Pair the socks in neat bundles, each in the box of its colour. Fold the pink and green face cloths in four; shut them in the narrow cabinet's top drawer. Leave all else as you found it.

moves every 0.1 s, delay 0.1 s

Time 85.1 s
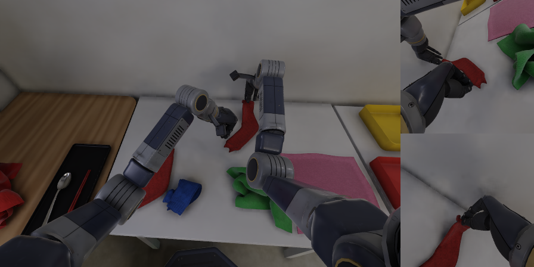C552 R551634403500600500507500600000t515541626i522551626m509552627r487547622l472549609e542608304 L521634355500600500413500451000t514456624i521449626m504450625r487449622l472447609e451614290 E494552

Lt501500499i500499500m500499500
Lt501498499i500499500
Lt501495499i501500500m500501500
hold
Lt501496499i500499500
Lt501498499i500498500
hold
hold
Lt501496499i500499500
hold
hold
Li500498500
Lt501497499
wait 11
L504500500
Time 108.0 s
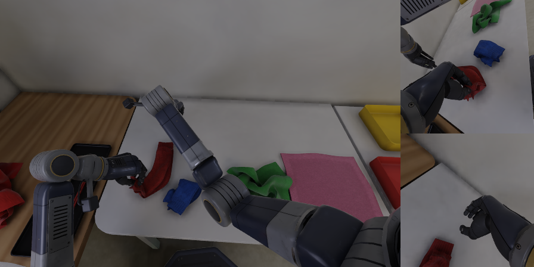C552 R470637374500600500507500600027t515526624i521568625m504568625r488568622l472570609e515612289 L451639313501600500418501443000t510460624i520447625m504444626r487452621l473450609e426632238 E494552

L513502507500496501500
L513503507500495501500
L513505507500494500500
L513507507500494500500
L511508506500494500500
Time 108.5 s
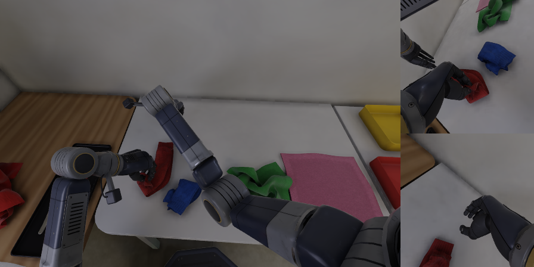C552 R470637374500600500507500600027t515526624i521568625m504568625r488568622l472570609e515612289 L458641317500600500423500436000t510460624i520447625m504444626r487452621l473450609e427632240 E494552

L508508504500496500500
L506508503500497500500
L504507502501498500500
L502505501501498500500
L501503500
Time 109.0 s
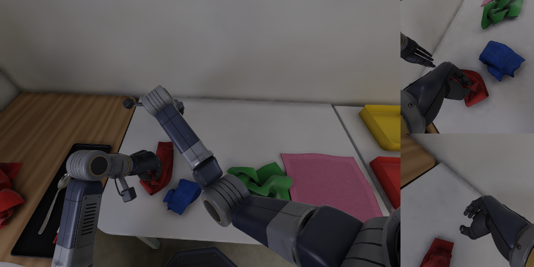C552 R470637374500600500507500600027t515526624i521568625m504568625r488568622l472570609e515612289 L461646320500600500428500431000t510460624i520447625m504444626r487452621l473450609e433633238 E494552

L501501499
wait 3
Lt509471486i500513494m500510495r500498500l499498500
Lt507489495i501501498m500501497r500492500l498492501
Lt506507500i501490501m500493499r500489500l499487500
Lt505512501i501488501m501491499r500485501l500485500
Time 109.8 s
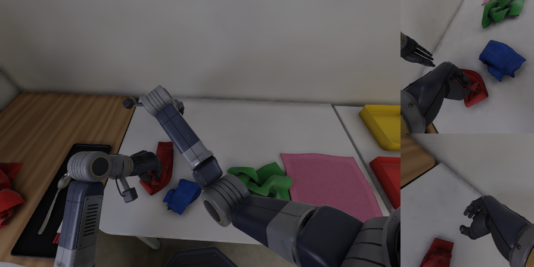C552 R470637374500600500507500600027t515526624i521568625m504568625r488568622l472570609e515612289 L461646320500600500428500430000t510460624i520447625m503443626r487449621l472448610e433633238 E494552

Lt504514501i500489501m501491500r500489500l501491499
Lt502512501i500494500m500496500l501494500
Lt502508500i500499500
Lt501505500
Lt500502500
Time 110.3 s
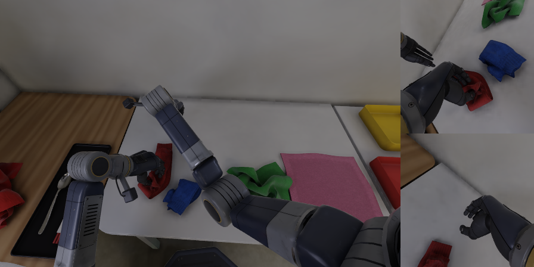C552 R470637374500600500507500600027t515526624i521568625m504568625r488568622l472570609e515612289 L461646320500600500428500430026t516475624i521434625m504434625r487434621l472433609e433633238 E494552

L501499499t499498500i500501500r500504500l500504500
Lt499491499i500503499m500501500r500505500l500505500
Lt500485497i500506498m500503499
Lt501485496i500507498m500504499
Lt500491498r500502500l500502500
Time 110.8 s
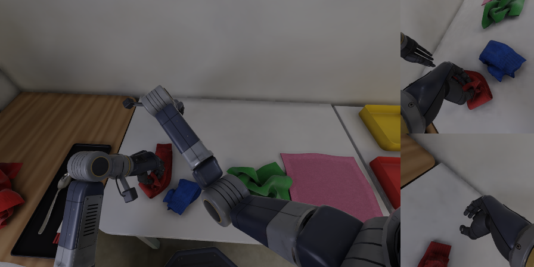C552 R470637374500600500507500600027t515526624i521568625m504568625r488568622l472570609e515612289 L461646320500600500428500430013t516466623i521439624m504436625r487439621l472437610e433633238 E494552

Lt500499500i500501500
Lt499504502i500499501r500502500l500502500
Lt499505502m500500501r500502500l500502500
Li500499501
Lt500503501r500502500l500502500
Rt500496500i500504500m500504500r500504500l500504500 L500497499m500501500r500502500
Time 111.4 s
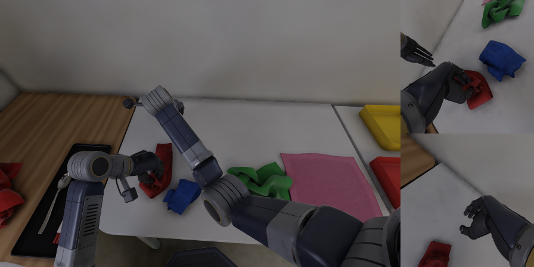C552 R470637374500600500507500600027t515526624i521568625m504568625r488568622l472570609e515612289 L461646320500600500428500430012t515465623i521440625m504438625r487442621l472440610e433633238 E494552

L501489499l500502500
L500481499t500501500
L496477498500501500500
R500500497 L489477496500502500500t500502500i500498500m500498500r500498500l500498500
R500500495 L478481493500502500500t500505500i500495500m500496500r500491500l500493500
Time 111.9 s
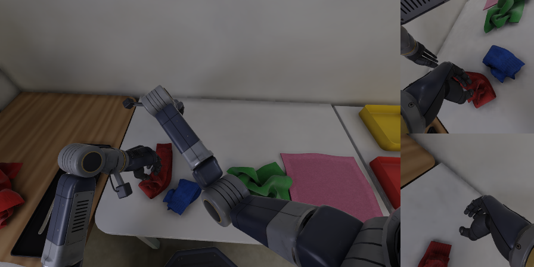C552 R470638374500600500507500600035t515522624i521572625m504572625r488572622l472574609e515612289 L459636319500600500427500432014t515468624i521439625m504439625r487443621l472442610e423631243 E494552

R499500494 L468484490500503500500r500491500
R499500493 L464487490l501493500e483493496
R498501491 L464490490500502500500l500495500
R498502488500499500500 L465491490
R497503484500498500500 L467492491
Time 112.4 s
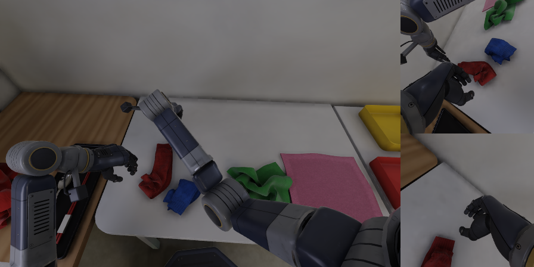C552 R469638370500600500507500600035t515522624i521572625m504572625r488572622l472574609e515613287 L441631315500600501425501434022t515472624i521435625m504435625r487435621l472433610e417629242 E494552

R496504479 L467493492
R496505476500499500500 L468494492
R497504477500499500500 L472495493e481491493
R497503479500499500500 L477497494e479489490
R498503484 L482498495e485490491
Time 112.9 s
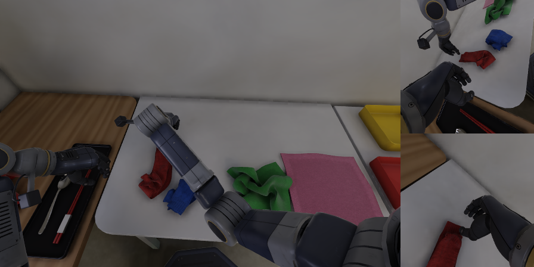C552 R467641359500600500505500600035t515522624i521572625m504572625r488572622l472574609e517618281 L424627311500600500425501434022t515472624i521435625m504435625r487435621l472432610e410625239 E494552

R499502489500499500500 L489499497e491493495
R500501494 L495499498
hold
hold
R500500498500499500500
R500502496500498500500
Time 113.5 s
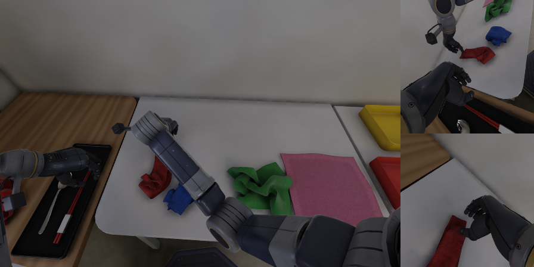C552 R466642355500600500503500600035t515522624i521572625m504572625r488572622l472574609e518620278 L419627310500600500425500434022t515472624i521435625m504435625r487435621l472432610e406622236 E494552

R499504494501496500500
R498505493501495500500
R499506494501496500500
R500507496501497500500
R500507498
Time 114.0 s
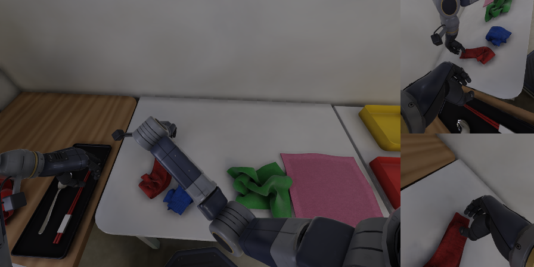C552 R465645353501600501497499600035t515522624i521572625m504572625r488572622l472574609e520622276 L419627310500600500425500434022t515472624i521435625m504435625r487435621l472432610e406622236 E494552

R500507499500499501500
R501507499
R502506500
R501504500
R501503499
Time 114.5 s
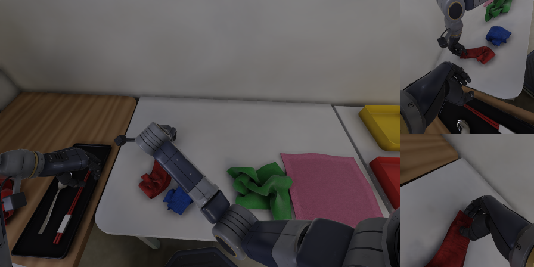C552 R464649352500600502495498600035t515522624i521572625m504572625r488572622l472574609e521623275 L419627310500600500425500434022t515472624i521435625m504435625r487435621l472432610e406622236 E494552

hold
R501502499
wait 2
R501502498t500505500i500496500m500495500r500495500l500495500
R501502497
R502502496i500496500m500495500r500494500l500495500
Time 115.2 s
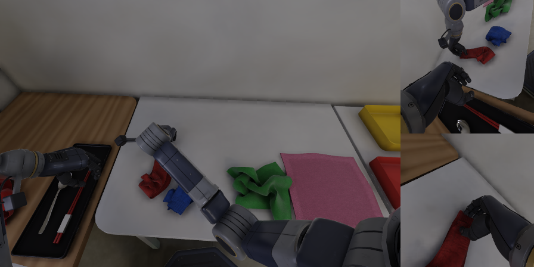C552 R464649352500600501495499600030t515524624i521569625m504568625r488568622l472570609e521624275 L419627310500600500425500434022t515472624i521435625m504435625r487435621l472432610e406622236 E494552

R502502497t500504500i500496500m500495500r500494500l500495500
R501502497t500504500i500496500m500495500r500494500l500495500
R501502497i500496500m500495500r500494500l501495500
R502502496t500504500i500496500m500495500r500494500l501495500
R502502496t501504500i500496500m500495500r500494500l500495500
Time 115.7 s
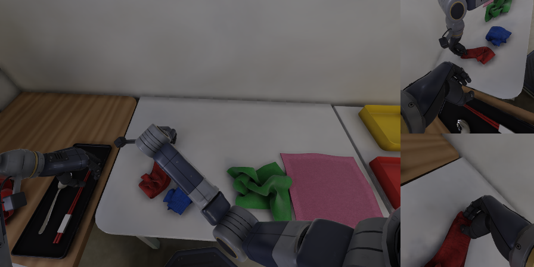C552 R464649351500600501495499600020t514528624i521564625m504562625r488560622l472563609e522624274 L419627310500600500425500434022t515472624i521435625m504435625r487435621l472432610e406622236 E494552

R502502496t500504500i500496500m500495500r500494500l500495500
Rt500504500i500496500m500495500r500494500l500495500
R501502497t500504500i500496500m500495500r500494500l500495500
R501502496t500504500i500495500m500495500r500494499l500495500
R502502496t500505500i500495500m500495500r500495499l500495500
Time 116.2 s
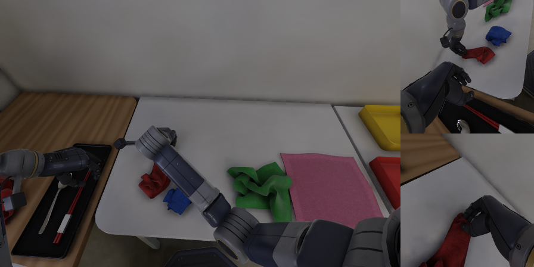C552 R464649350500600502495498600008t515533624i521558625m504555625r487551622l472555609e522624273 L419627310500600500425500434022t515472624i521435625m504435625r487435621l472432610e406622236 E494552

R502502497t500505500i500495500m500494500l500495500
Rt500505500i500494500m500494499l500496500
Rt500507500i500493499m500494499
R502503498t500502500i500492498m500498499
Rt502517495i499490497m501493497
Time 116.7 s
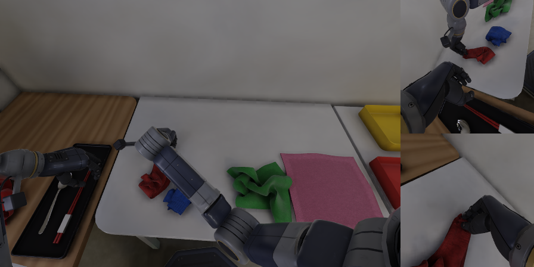C552 R464649349499600502495498600002t515535626i521553626m503551627r487547621l472549609e522625273 L419627310500600500425500434022t515472624i521435625m504435625r487435621l472432610e406622236 E494552

Rt503530487i498483493m502489494
Rt505540480i497478490m502486493
R501502498
R501499498i499479490
R501495497
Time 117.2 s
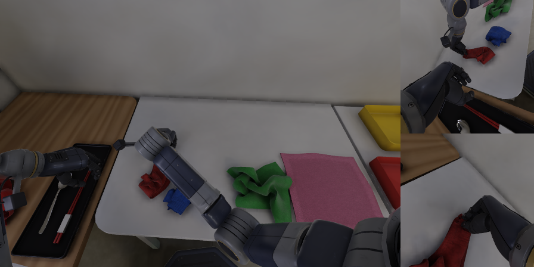C552 R464648349500600502495498600000t515537625i521551626m502548626r487547621l472549609e522625273 L419627310500600500425500434022t515472624i521435625m504435625r487435621l472432610e406622236 E494552

R501489495
R501485494
R501484493502502500500
R501485492502504500500
R501486491502504500500
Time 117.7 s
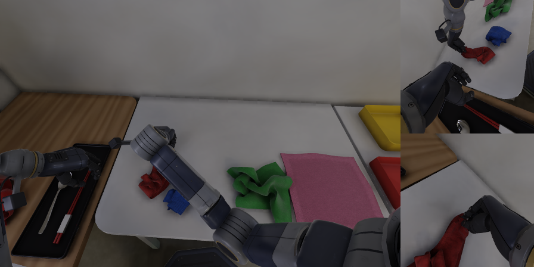C552 R465642346500600503497497600000t515539625i522552626m502548626r487547621l472549609e522624273 L419627310500600500425500434022t515472624i521435625m504435625r487435621l472432610e406622236 E494552

R501487491502503500500
R501489491502503500500
R501491492501503500500
R501493494501502500500
R501496496
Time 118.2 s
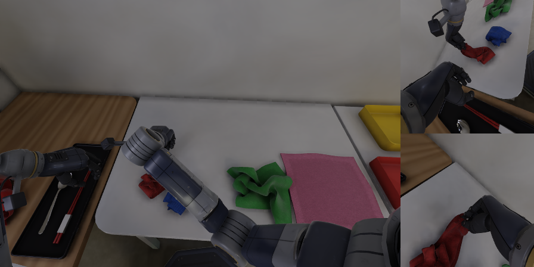C552 R465636342500600506503494600000t515539625i522552626m502548626r487547621l472549609e520624272 L419627310500600500425500434022t515472624i521435625m504435625r487435621l472432610e406622236 E494552

R501498497
hold
hold
hold
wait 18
R501496495500502500500
